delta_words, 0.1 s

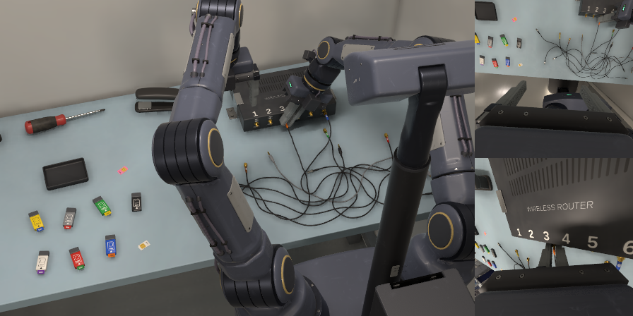R 103 1411 1357, -48 87 -12, 84 50 22, 7. L -43 1099 1102, 0 100 0, 97 0 24, 110. Camera 1446, -1 75 66, 100 1 0

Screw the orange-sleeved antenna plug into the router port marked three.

R down 1 tipright 2 open 15 L right 0 tipaway 0
